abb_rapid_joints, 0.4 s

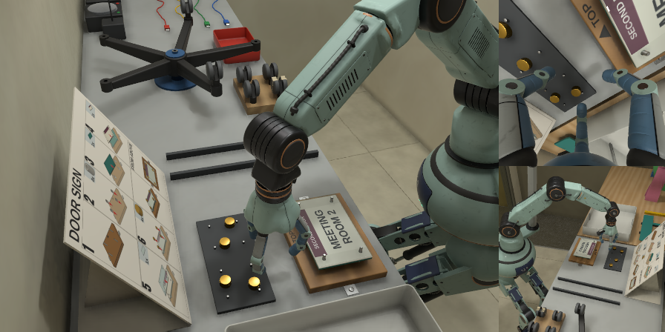R joints -46 37 79 -9 59 -85, 386 419 70, -1 -1 -100, -72 70 0, 74, tips 0 -51 147, 36 21 147, -36 21 147. Torso joints 189. Base. Camera 330 965 724, 14 -76 -64, -98 -18 1
MoveAbsJ [-46.3,36.5,78.6,-9.1,58.6,-85.1], vmax, fine, tool0;
g_MoveTo 74.0;
Set_thumb [0.0,-50.9,146.7];
Set_index [36.4,21.1,146.9];
Set_middle [-36.4,20.9,146.8];
Set_torso [188.8];
Set_base [0.0,0.0,0.0];

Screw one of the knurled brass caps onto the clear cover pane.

MoveAbsJ [-47.0,43.9,66.1,-9.0,63.3,-90.6], vmax, fine, tool0;
g_MoveTo 38.9;
Set_thumb [0.0,-32.8,146.7];
Set_index [20.3,11.6,147.0];
Set_middle [-19.9,11.2,146.9];
Set_base [-0.2,0.1,0.0];
